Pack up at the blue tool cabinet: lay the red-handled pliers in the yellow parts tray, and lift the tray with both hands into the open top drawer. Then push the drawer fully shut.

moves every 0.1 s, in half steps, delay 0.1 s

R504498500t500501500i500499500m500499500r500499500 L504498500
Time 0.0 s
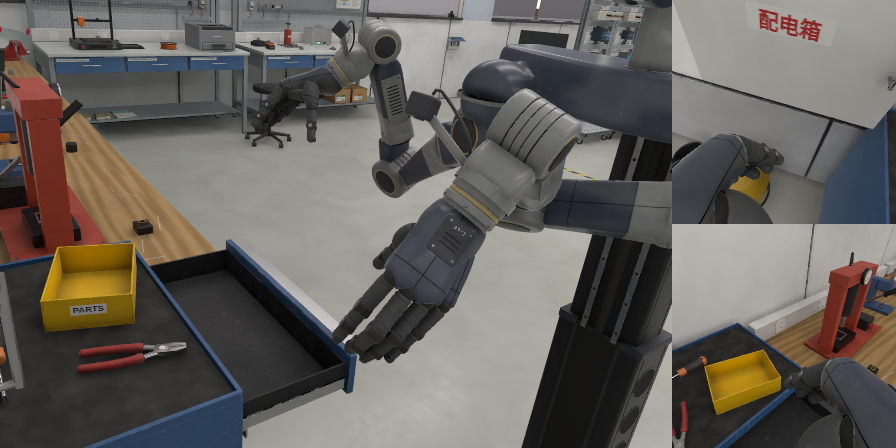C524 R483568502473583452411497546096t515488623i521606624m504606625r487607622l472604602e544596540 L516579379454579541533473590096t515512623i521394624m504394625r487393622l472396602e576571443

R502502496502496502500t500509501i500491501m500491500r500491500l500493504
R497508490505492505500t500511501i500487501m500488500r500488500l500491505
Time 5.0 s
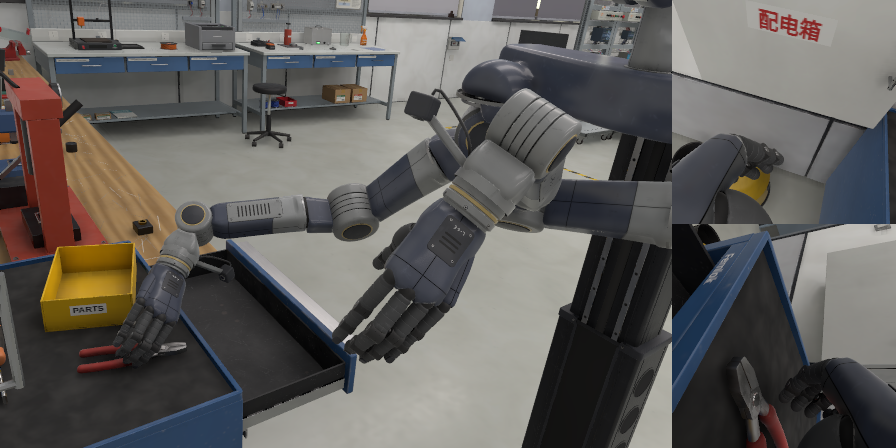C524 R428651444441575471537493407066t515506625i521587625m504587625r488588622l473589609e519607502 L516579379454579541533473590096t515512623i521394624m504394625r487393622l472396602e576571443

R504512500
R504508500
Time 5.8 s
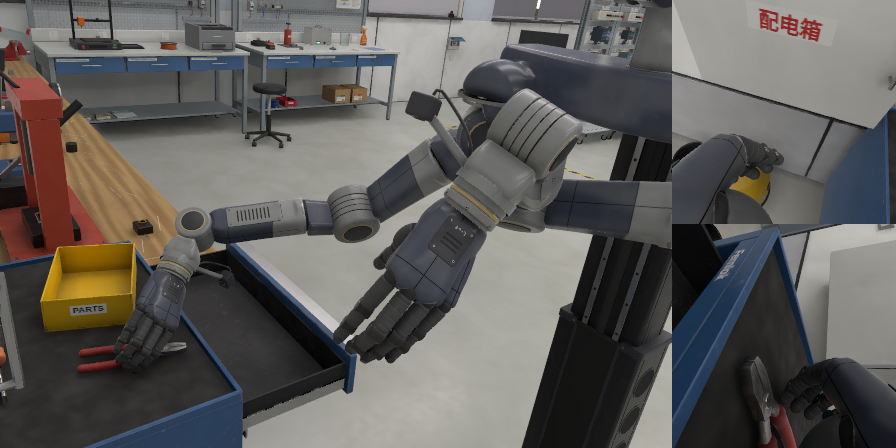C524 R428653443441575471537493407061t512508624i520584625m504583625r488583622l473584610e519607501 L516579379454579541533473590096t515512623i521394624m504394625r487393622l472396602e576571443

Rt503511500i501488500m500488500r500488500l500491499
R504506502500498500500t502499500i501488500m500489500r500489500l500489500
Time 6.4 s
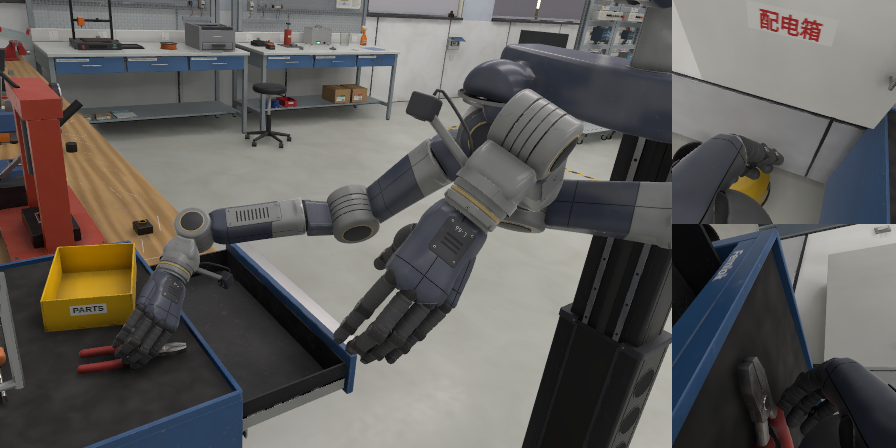C524 R428653443441574469538492408044t513513624i520574626m504570625r488569622l473571609e519607501 L516579379454579541533472590096t515512623i521394624m504394625r487393622l472396602e576571443

Rt505538489i500482495m500491496
Rt505536489i500477495m501485496r500497500l500497500
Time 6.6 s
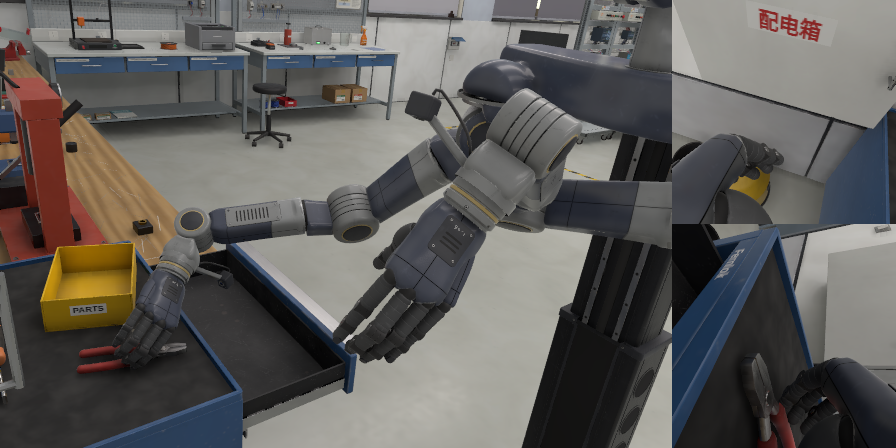C524 R428653443441574469538492408041t513518624i520576625m504573626r488569622l473571609e519607501 L516579379454579541533473590096t515512623i521394624m504394625r487393622l472396602e576571443

R504506500i501476494m501484495
hold
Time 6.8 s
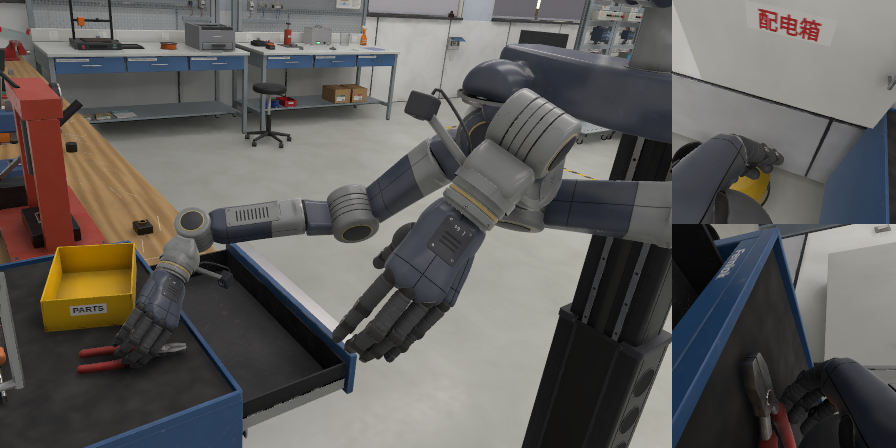C524 R428653443441574469538492408041t513519624i520576625m504573626r488567622l473569609e519607501 L516579379454579541533473590096t515512623i521394624m504394625r487393622l472396602e576571443

hold
hold
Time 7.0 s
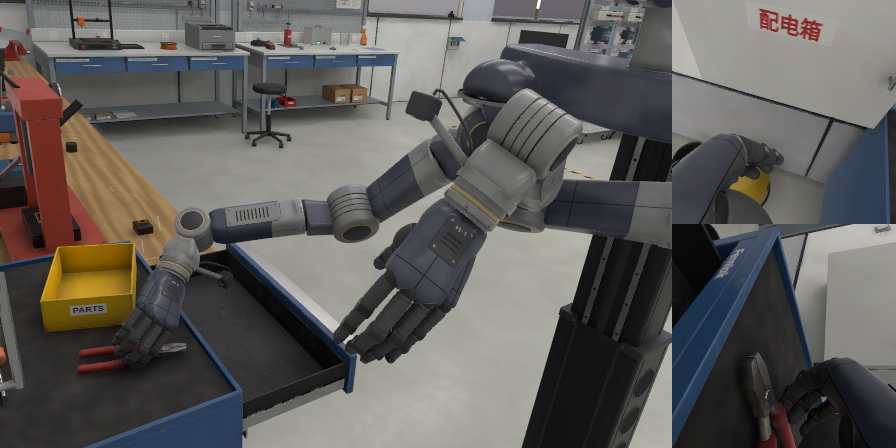C524 R428653443440574469538492408041t513518624i521576625m504573626r488566622l473568609e519607501 L516579379454579541533472590096t515512623i521394624m504394625r487393622l472396602e576571443

R504502500
R504492500
R506466501
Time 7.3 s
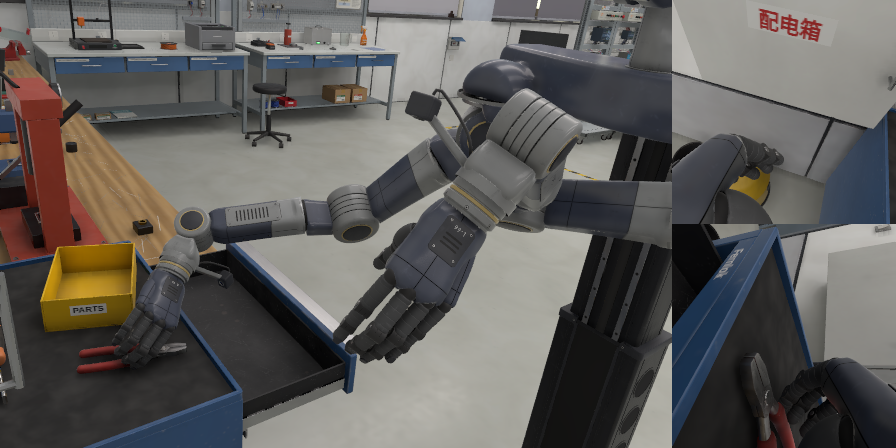C524 R428653443441575470538493408041t514518624i521576625m504573626r488566622l473568609e519607501 L516579379454579541533473590096t515512623i521394624m504394625r487393622l472396602e576571443

R510436503
R513416505500502500500
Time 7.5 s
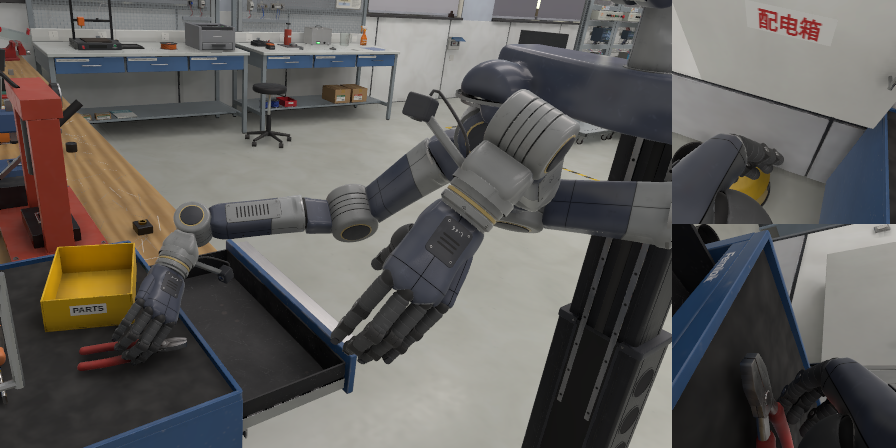C524 R428649443441575470538493408041t514518624i522576626m505573626r488566622l473568609e519607502 L515580379455579541533472590096t515512623i521394624m504394625r487393622l472396602e576571443

R513412505500504500500t503532490i499480495m500486495e497484527
R505424509500508500500t504536488i499478494m500485495e497484525
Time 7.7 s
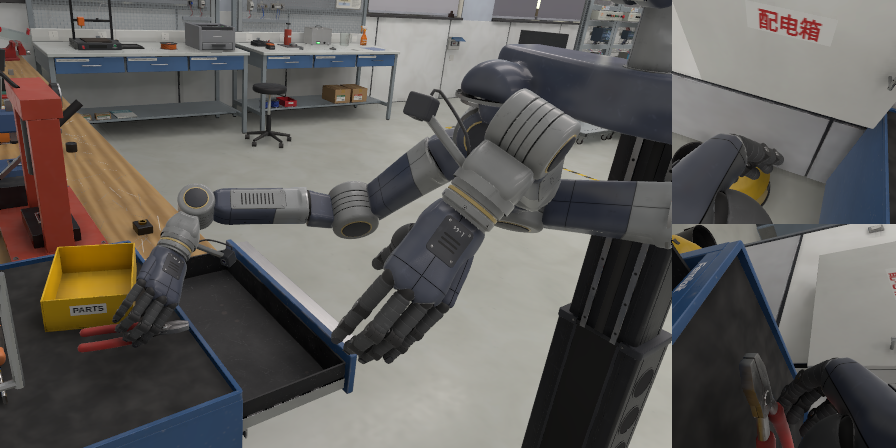C524 R429639444441575471537493407041t514518624i522576626m505573626r488566622l473568609e520606504 L516579379454579541533472590096t515512623i521394624m504394625r487393622l472396602e576571443

R498444514500514500500e498488518
R485466522500522500500t504535489
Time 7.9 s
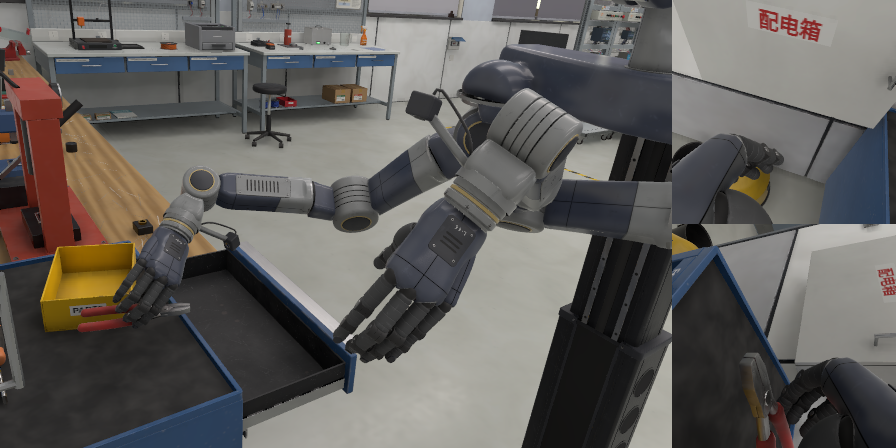C524 R429632446440575473533493406040t514518624i522576626m505573626r488566622l473568609e519605508 L516579379454579541533473590096t515512623i521394624m504394625r487393622l472396602e576571443

R475484529500528502500
R474492531500532502500
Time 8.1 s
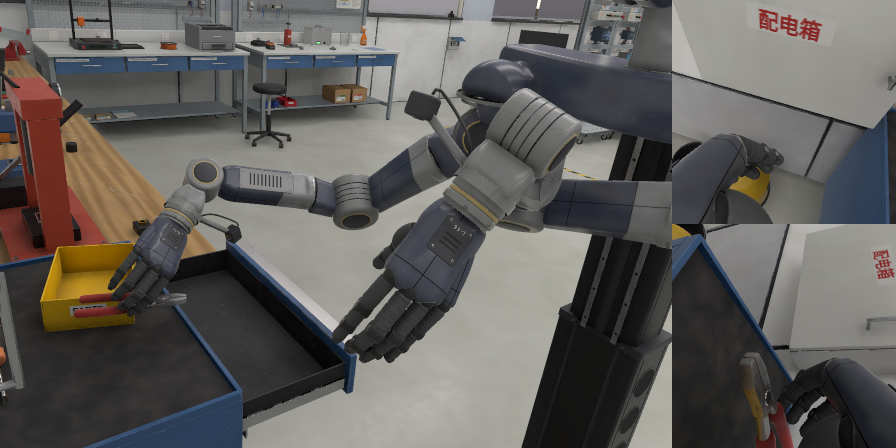C524 R426629449438575479524493403040t514518624i522576626m505573626r488566622l473568609e520604509 L516579379454579541533472590096t515512623i521394624m504394625r487393622l472396602e576571443

R472496534500534502500
R470498534500534502500
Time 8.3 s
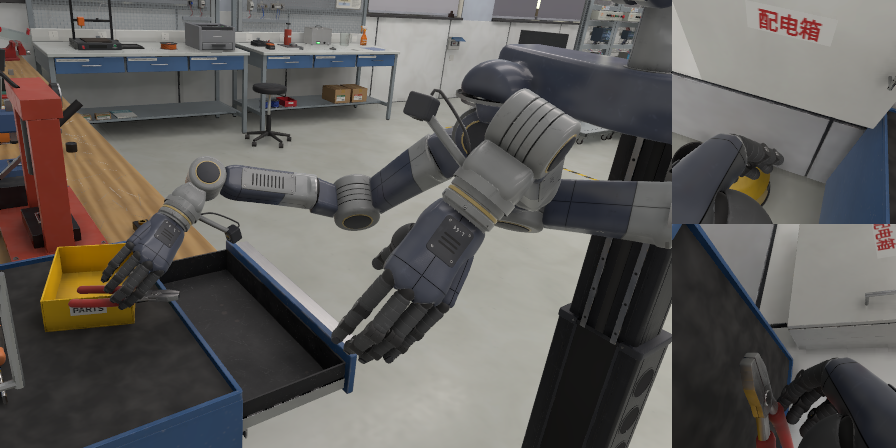C524 R423629452435575487512493401040t514518624i522576625m505573626r488566622l473568609e521605510 L516579379454579541533472590096t515512623i521394624m504394625r487393622l472396602e576571443

R470500534500536500500
R470500532500536500500
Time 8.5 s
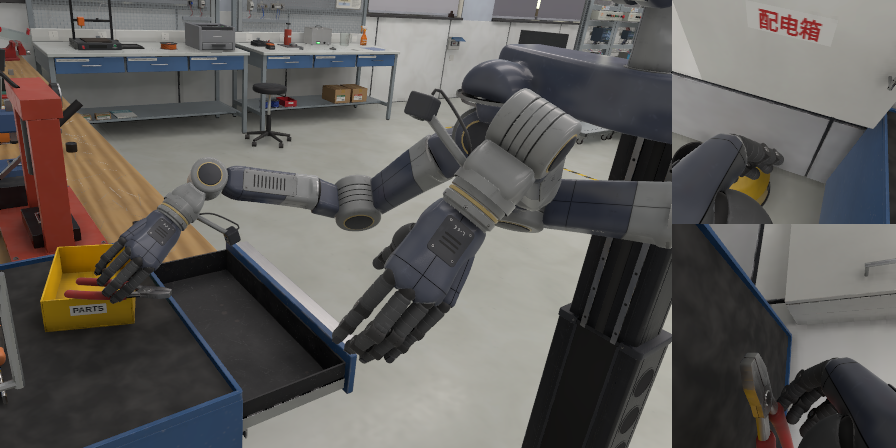C524 R419629457434575496498493400040t514518624i522576625m505573626r488566622l473568609e521605510 L516579379454579541533473590096t515512623i521394624m504394625r487393622l472396602e576571443

R470498532500534502500
R468496532500534502500
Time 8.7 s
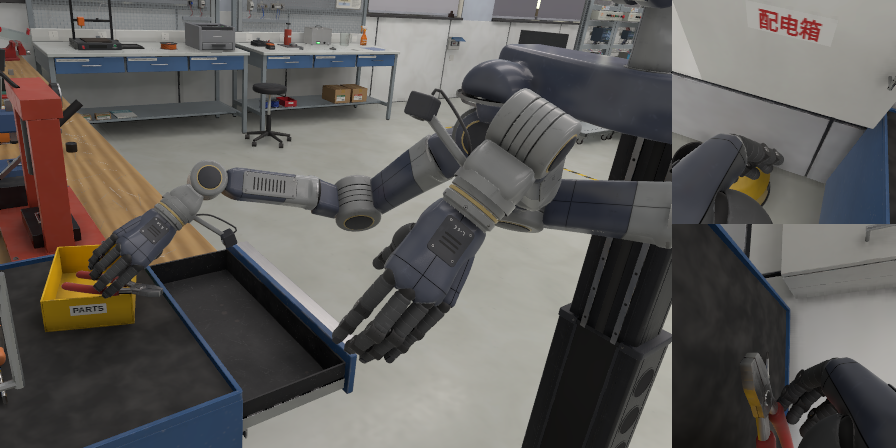C524 R415630461434575505484493401040t514518624i522576625m505573626r488566622l473568609e521605510 L516579379454579541533473590096t515512623i521394624m504394625r487393622l472396602e576571443

R468496534500534502500e488488499
R468496534502534502500
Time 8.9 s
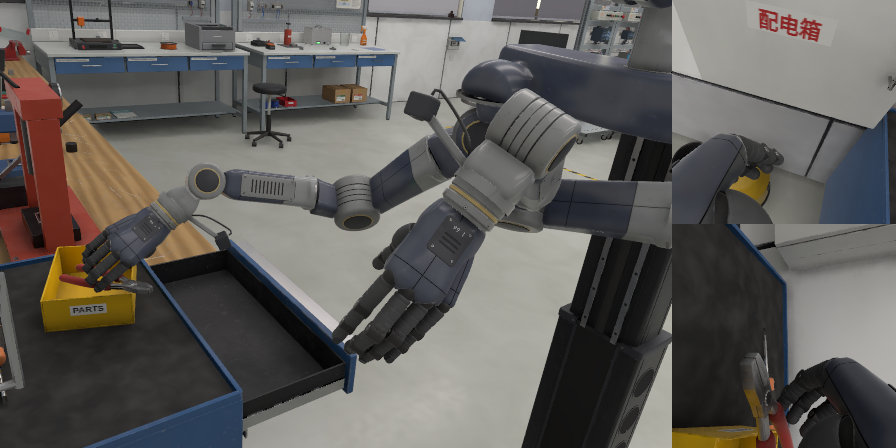C524 R411630465435575514472493404040t514518624i522576625m505573626r488566622l473568609e521605510 L516579379454579541533473590096t515512623i521394624m504394625r487393622l472396602e576571443

R470498534502536502500
R469498530500536502500
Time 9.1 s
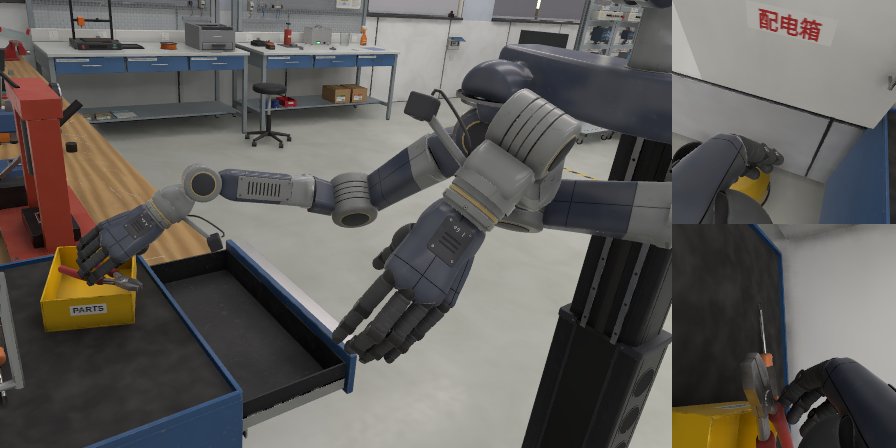C524 R407630469438575523459494409040t514518624i522576625m505573626r488566622l473568609e519603510 L516579379454579541533473590096t515512623i521394624m504394625r487393622l472396602e576571443

R468498532500534502500
R468498532500534502500
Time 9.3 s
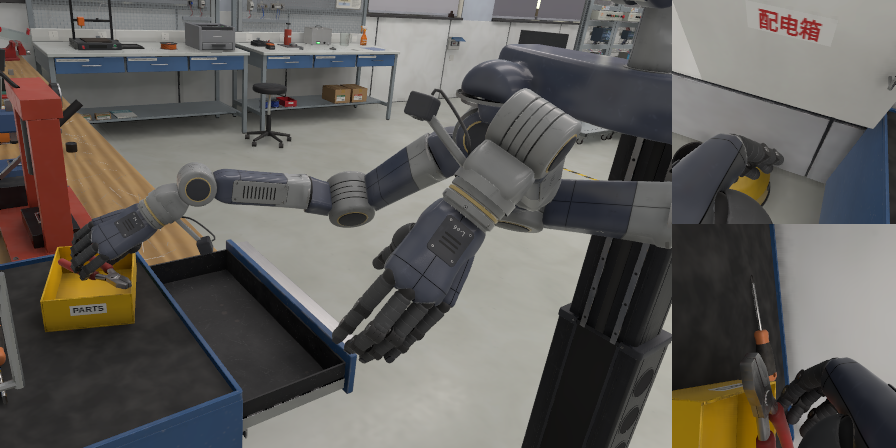C524 R403630473441575531447493416040t514518624i522576625m505573626r488566622l473568609e518602508 L516579379454579541533473590096t515512623i521394624m504394625r487393622l472396602e576571443

R468498534500534502500
R468496534502534502500
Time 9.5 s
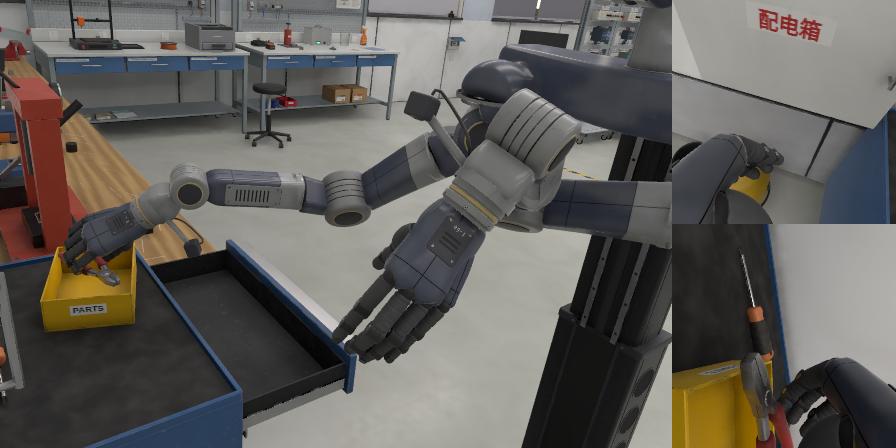C524 R399630477446575539436493423040t514518624i522576625m505573626r488566622l473568609e515601505 L516579379454579541533473590096t515512623i521394624m504394625r487393622l472396602e576571443

R469496530502532500500
R479496523500526500500
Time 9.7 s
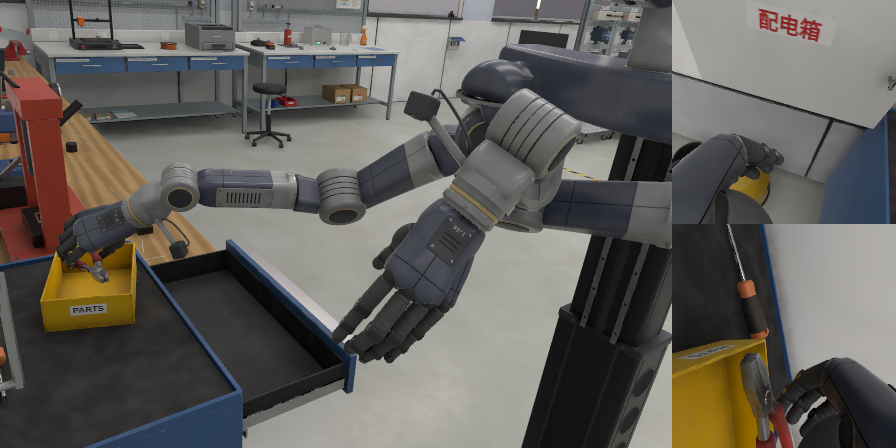C524 R395630482451574546427493432040t514518624i522576625m505573626r488566622l473568609e513599502 L516579379454579541533473590096t515512623i521394624m504394625r487393622l472396602e576571443

R488496516500518502500
R497496506
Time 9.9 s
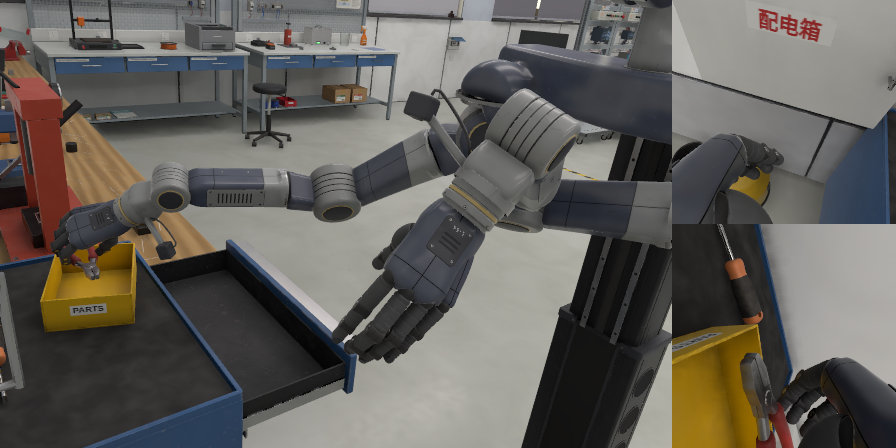C524 R392631484455575550421493439040t514518624i522576625m505573626r488566622l473568609e510596499 L516579379454579541533473590096t515512623i521394624m504394625r487393622l472396602e576571443

hold
hold
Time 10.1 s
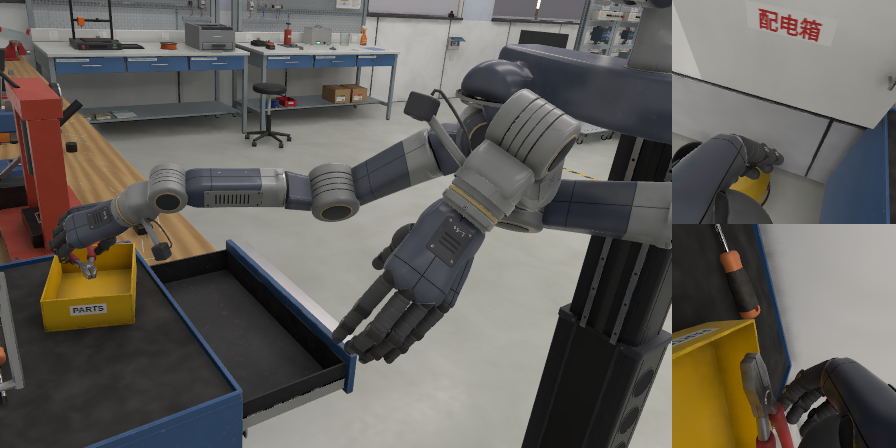C524 R392630484456574551420493440040t514518624i522576625m505573626r488566622l473568609e509595498 L516579379454579541533473590096t515512623i521394624m504394625r487393622l472396602e576571443

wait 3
R506496499
R508494499
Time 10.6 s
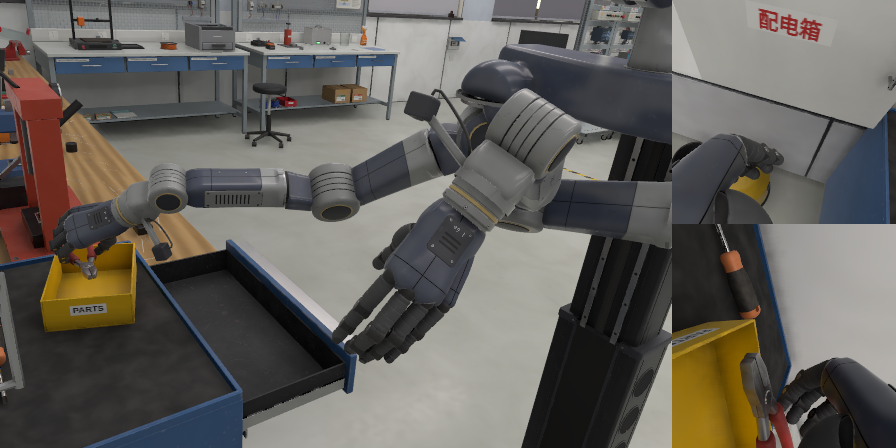C524 R392630484456574551420493440040t514518624i522576625m505573626r488566622l473568609e509595498 L516579379454579541533472590096t515512623i521394624m504394625r487393622l472396602e576571443

hold
hold
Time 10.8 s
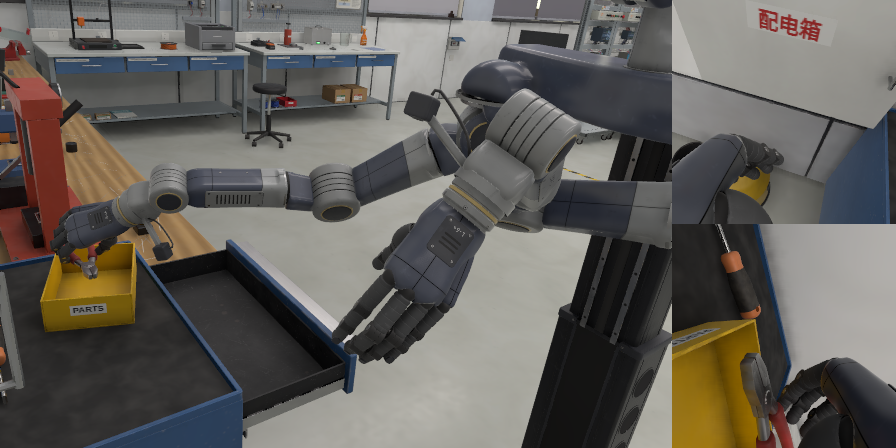C524 R392630484456574551420493440040t514518624i522576625m505573626r488566622l473568609e509596499 L516579379454579541533472590096t515512623i521394624m504394625r487393622l472396602e576571443

hold
R504506498
R504520498
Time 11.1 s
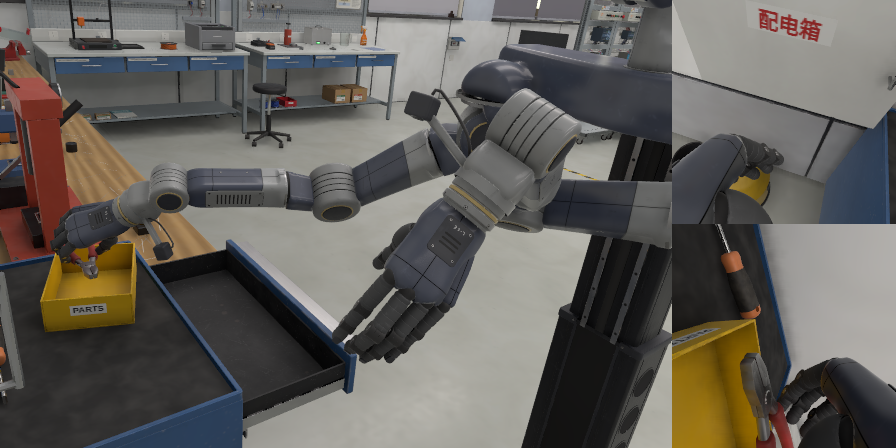C524 R392630485456574551420493440040t514518624i522576625m505573626r488566622l473568609e509596499 L516579379454579541533473590096t515512623i521394624m504394625r487393622l472396602e576571443

R506538499
R506554499
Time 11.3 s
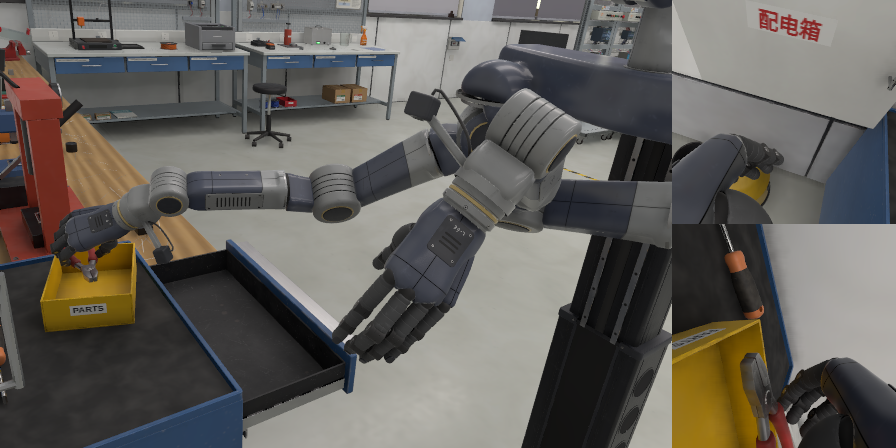C524 R392633484456574551420493440040t514518624i522576625m505573626r488566622l473568609e510596498 L516579379454579541533473590096t515512623i521394624m504394625r487393622l472396602e576571443

R504560500
R504554500
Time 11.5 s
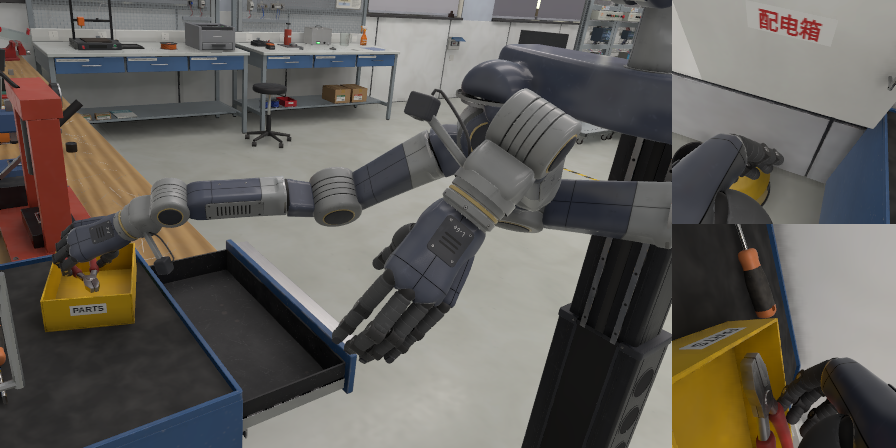C524 R392639484456574551420493440040t514518624i522576625m505573626r488566622l473568609e510598497 L516579379454579541533473590096t515512623i521394624m504394625r487393622l472396602e576571443

R506542499
R506530499
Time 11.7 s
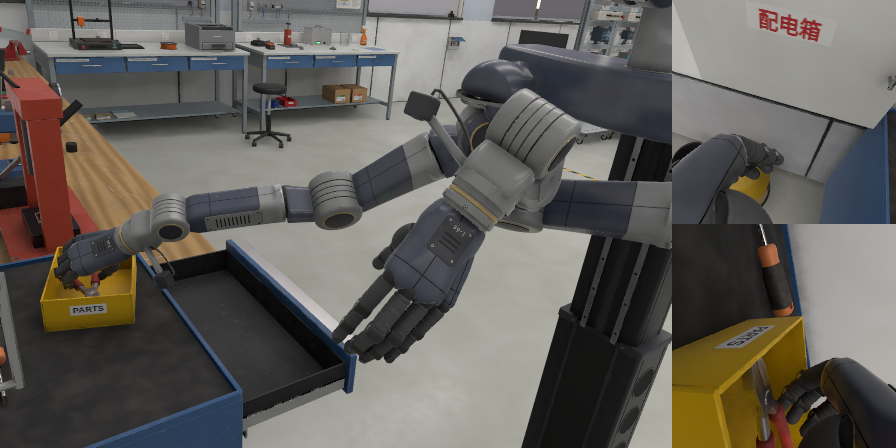C524 R392646484456574551420493440040t514518624i522576625m505573626r488566622l473568609e510598495 L516579379454579541533473590096t515512623i521394624m504394625r487393622l472396602e576571443

R504518500
R504510500t502527493i498483496m500488496
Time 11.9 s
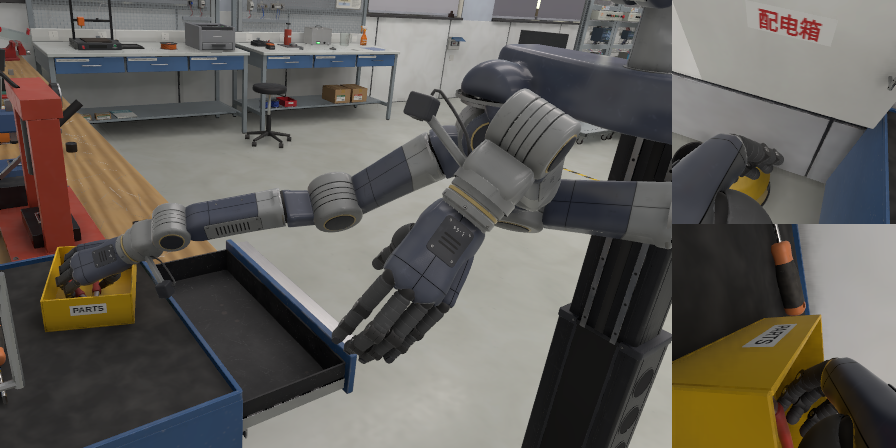C524 R392650484456574551420493440040t514518624i522576625m505573626r488566622l473568609e510599493 L516579379454579541533473590096t515512623i521394624m504394625r487393622l472396602e576571443

Rt501509499i499494499m500496499
Rt500499500i500501500m500501500r500501500l500501500
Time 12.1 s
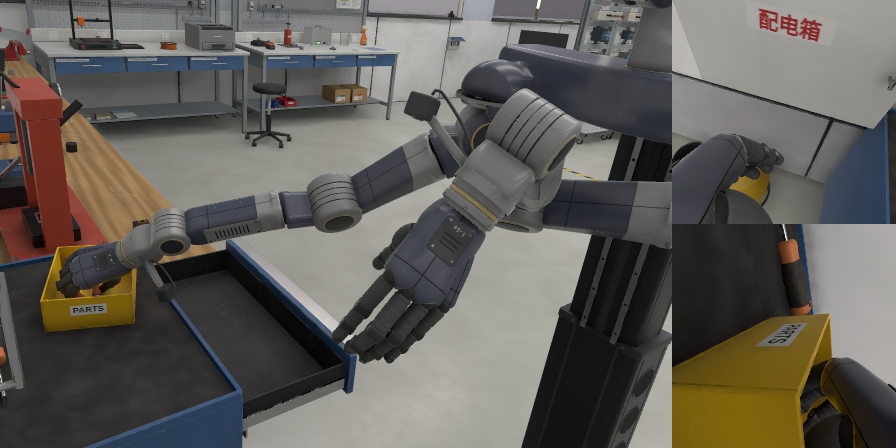C524 R392652485456574551420493440041t514518624i521576625m504573626r488566622l473568609e510598492 L516579379454579541533473590096t515512623i521394624m504394625r487393622l472396602e576571443

Rt500498500i501502500m500503500r500503500l500503500
Rt500497500i501503500m500504500r500504500l500504500
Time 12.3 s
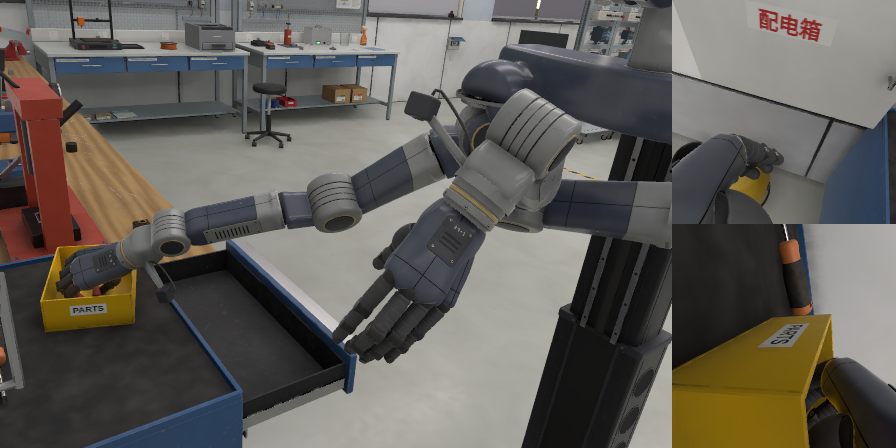C524 R392652485456574551420493440042t514517624i521577625m504573626r488566622l473568609e510598492 L516579379454579541533473590096t515512623i521394624m504394625r487393622l472396602e576571443

Rt500497500i500504500m500505500r500505500l500505500
Rt500495500i500505500m500506500r500511500l500512500
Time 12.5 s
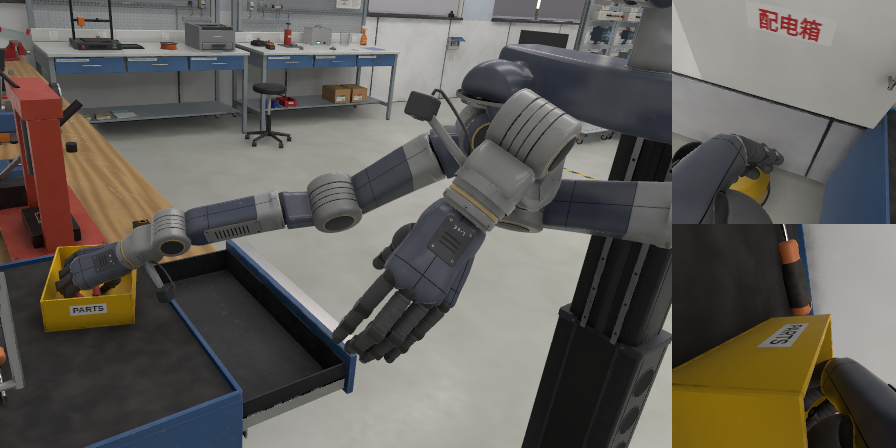C524 R392652485456574551420493440046t514515624i521578626m504575626r488568622l473570609e510598492 L516579379454579541533473590096t515512623i521394624m504394625r487393622l472396602e576571443

Rt501498500i500502500m500504500r500511500
Ri500499500
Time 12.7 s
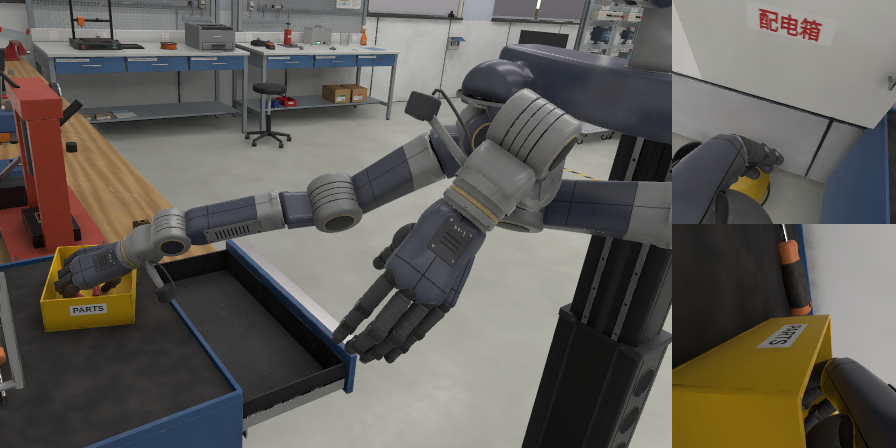C524 R392651484456574551420493440051t514513624i521581626m504578626r488572622l472575609e510598492 L516579379454579541533473590096t515512623i521394624m504394625r487393622l472396602e576571443

Rt501501500m500500499
Rt500501500
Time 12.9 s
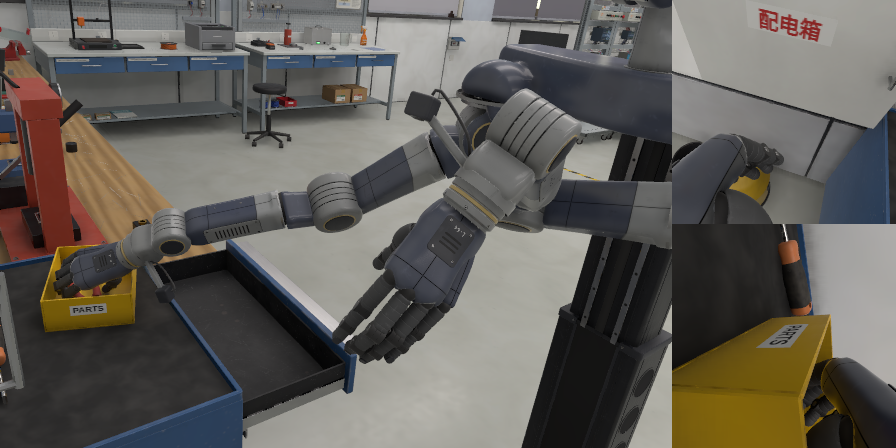C524 R392652484456574551420493440054t515512624i521582626m504580626r488580622l472582609e510598492 L516579379454579541533472590096t515512623i521394624m504394625r487393622l472396602e576571443

Rt500501500
R506496499
hold
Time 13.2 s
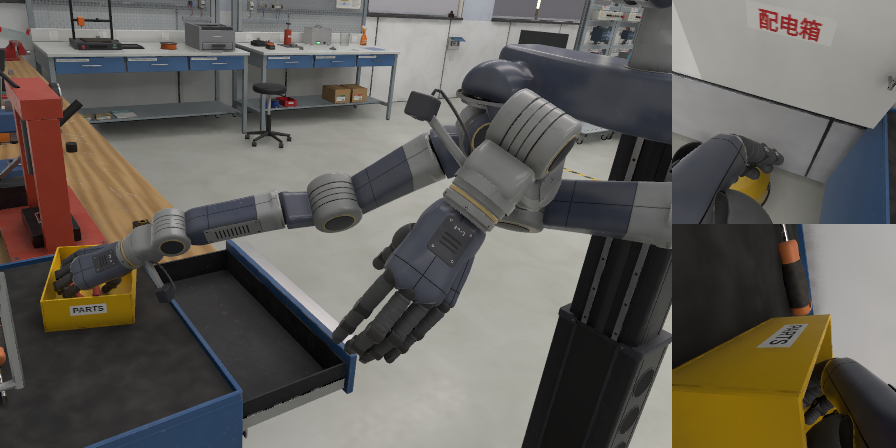C524 R392652484456574551420493440052t515513624i521580626m504580625r488580622l472582609e510598492 L516579379454579541533473590096t515512623i521394624m504394625r487393622l472396602e576571443

hold
hold
R504480500 L498502504494506503500t500492501i500508501m500508500r500509500l500506503
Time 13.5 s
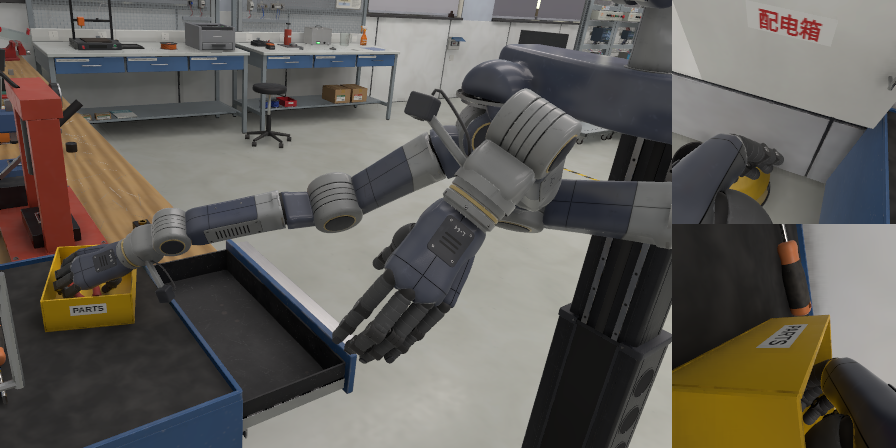C524 R392651484456574551420493440052t515513624i521580626m504580625r488580622l472582609e510598493 L516579379454579541533473590096t515512623i521394624m504394625r487393622l472396602e576571443

R504460500 L493506509488512503500t500489501i500512501m500512500r500512500l500509505
R504436502 L488514516480518504500t500488501i500513501m500512500r500512500
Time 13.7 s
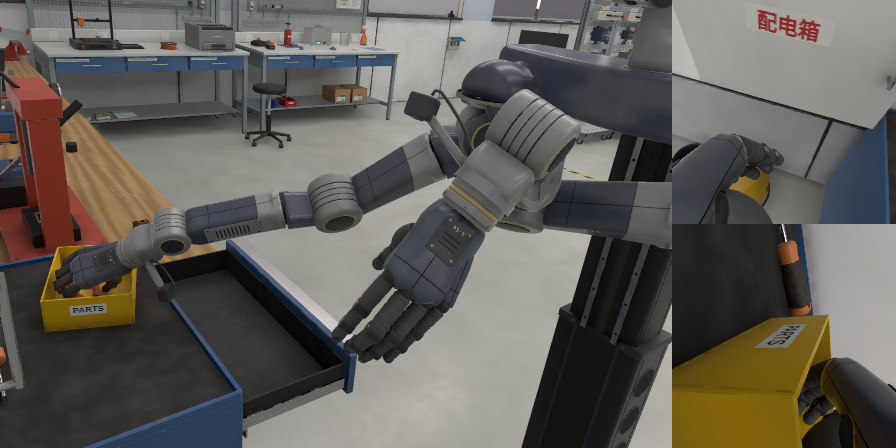C524 R392650484456574551420493440052t515513624i521580626m504580625r488580622l472582609e510599493 L515580380455579540535474590096t515511624i521396625m504395625r487395622l472397603e576572444

R507422505498500500500e499488528 L482520520474524505500t500488500i500511500m500512500r500512500l501506503
R516426516490500501500 L481520524470528506500t500488500i500511500m500512500r500512500l501508503
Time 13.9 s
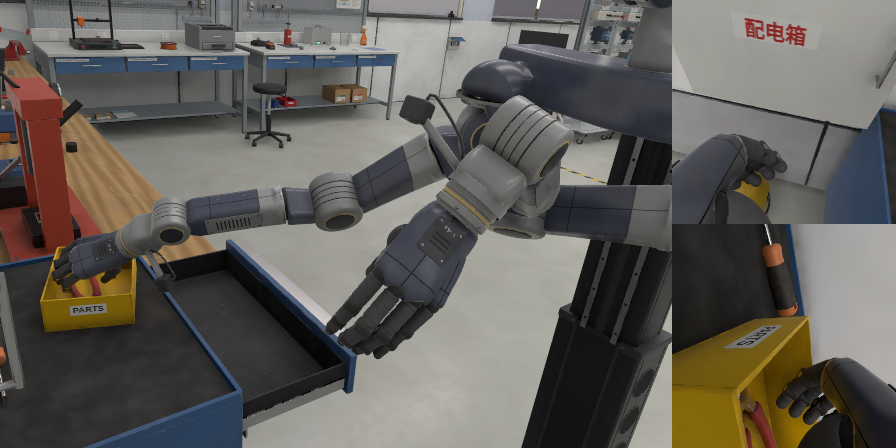C524 R392644484456574551420493440052t515513624i521580626m504580625r488581622l472582609e510598495 L513581381456582538541481589081t515502624i521406625m504405625r487404622l472403606e578576444

R526444531484500502500t500504500i500496500m500496500r500496500l500496500 L479520525468530506500t500488500i500511500m500512500r500512500l501510502
R536470550474500501500t500512500i500488500m500488500r500488500l500488500 L479522525469530508500t500488500i500511500m500512500r500512500l500511501
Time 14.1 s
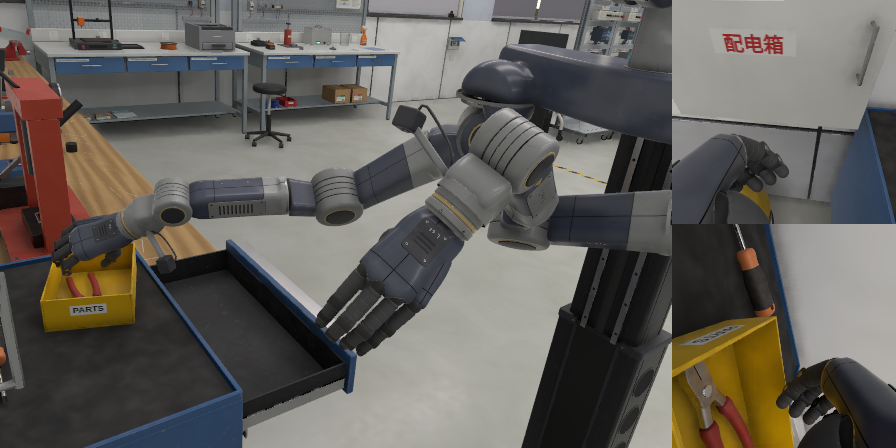C524 R394635486455575548420491440052t515513624i521580626m504580625r488581622l472582609e511598500 L511584383459585533551492586067t515495624i521413626m504412625r488412622l472407608e580581445

R546492563464500502500t500512500i500488500r500488500l500488500 L479522525471528508500t500489500i500512500m500512500r500512500l500512500
R551504570460500503500t500511500m500490500r500489500l500494500 L479522525471528508500t500490500i500512500m500512500r500512500l500512500
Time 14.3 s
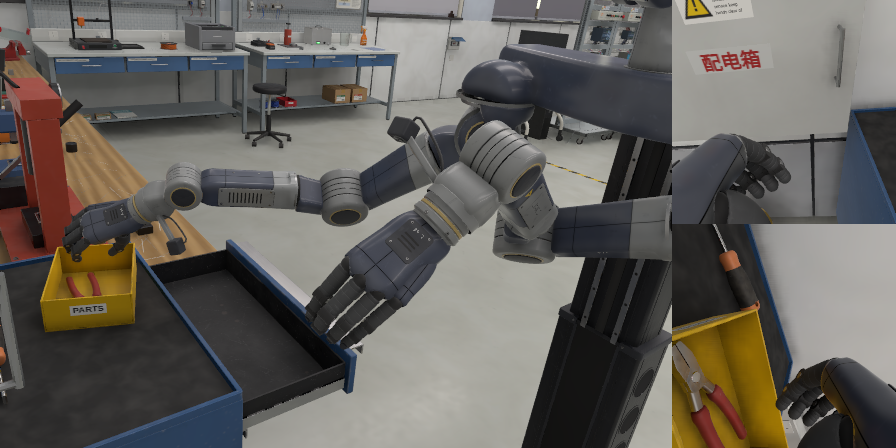C524 R397632491455579541420485442044t515517624i521576626m504576625r488576622l472578609e515601506 L508587386460588527561503579053t515488624i521419626m504419625r488419622l473415609e583587445

R551506570460500503500t500503500i500495500r500495500l500496500 L481520522472528505500t500491500i500506500m500507500r500505500l500512500
R541504555468500504500t500503500l500497500 L486516516478522505500t500492500i500506500m500505500r500505500l500505500e515526494
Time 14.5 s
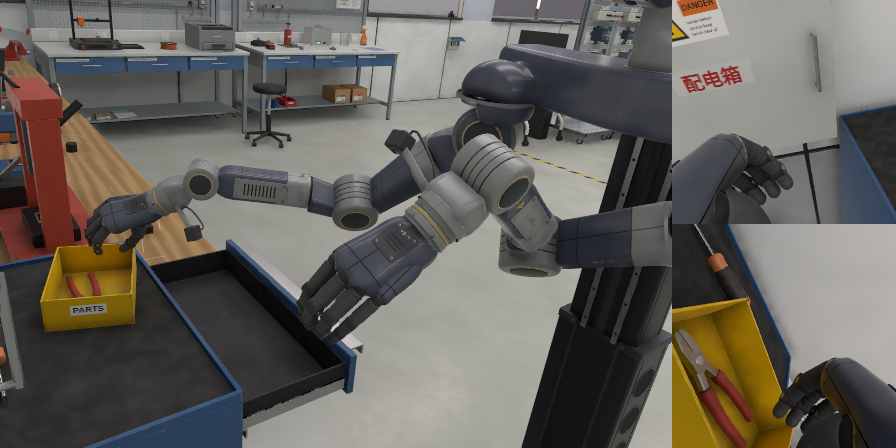C524 R402633498454584528421475445028t515525624i521568626m504568625r488568622l472571609e522605511 L505589389461589521569514571039t515481624i521427626m504427625r488426622l473422609e586592444

R528504535480500502500t500503499i500497499 L491512509486514504500t500497500m500503500r500503500l500504500
R514502516490500501500t501510497i499494498m500498499 L498506504494506503500t500501500i500502500m500501500
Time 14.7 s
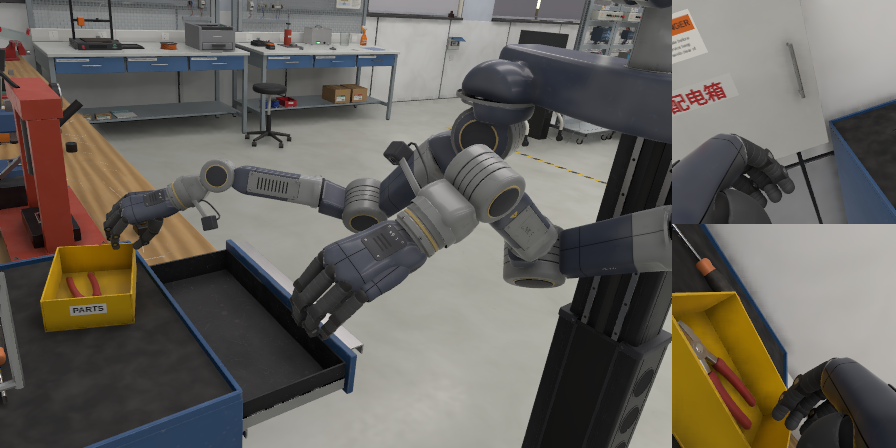C524 R407634505453586517421467448025t515526625i521566626m504566625r488566622l472569609e527608514 L503591391461591516575521563031t515476625i521430626m504430625r488429622l473429609e588595443

Rt500502500i500498500m500499500 Lt500495499i500504499m500503499
Rt500505499i500497500m500499500 Lt500498500i500500499m500501500
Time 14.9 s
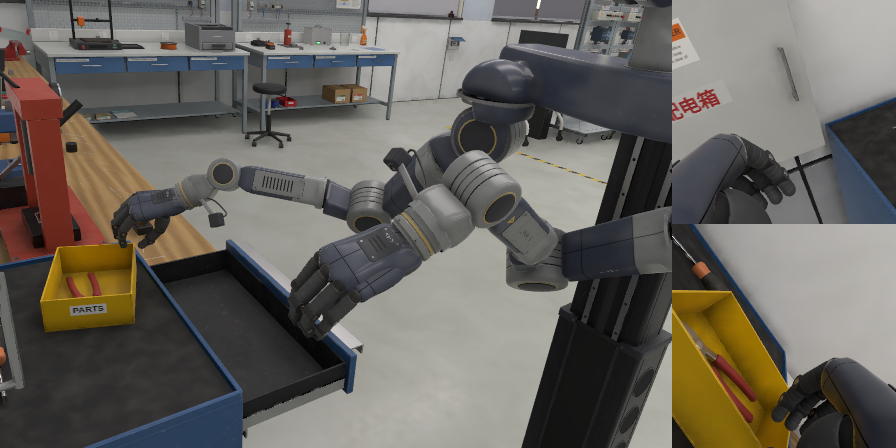C524 R408634507452587513421465450020t515530624i521564625m504566625r488566622l472568609e529609515 L503592391461591515577523560028t515475625i521433626m504432625r488431622l473429609e589596443

Rt500507498i500496499m500498499
Rt500497501i500502500m500501500 Li500498500
